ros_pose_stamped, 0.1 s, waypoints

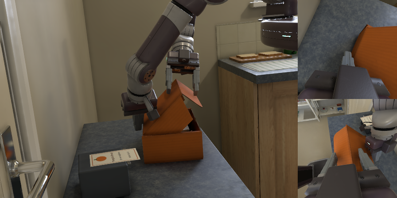R 445 20 175, 18 69 -70, 98 -9 16, 68. L 586 -1 75, 9 -54 -84, -99 -16 0, 0. Base. Camera 620 1054 398, -7 -97 -23, -99 9 -9
right_pose: {position: {x: 0.4455, y: 0.0200, z: 0.1745}, orientation: {x: -0.662, y: -0.643, z: -0.329, w: 0.202}}
right_gripper: {position: 0.0684}
left_pose: {position: {x: 0.5857, y: -0.0012, z: 0.0753}, orientation: {x: 0.729, y: -0.622, z: 0.217, w: 0.183}}
left_gripper: {position: 0.0000}
base: {forward: 0.0000, left: 0.0000, turn_left: 0.000}

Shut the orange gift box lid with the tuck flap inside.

right_pose: {position: {x: 0.4450, y: 0.0201, z: 0.1673}, orientation: {x: -0.632, y: -0.660, z: -0.381, w: 0.140}}
right_gripper: {position: 0.0634}
left_pose: {position: {x: 0.5856, y: -0.0015, z: 0.0748}, orientation: {x: 0.730, y: -0.621, z: 0.219, w: 0.184}}
left_gripper: {position: 0.0004}
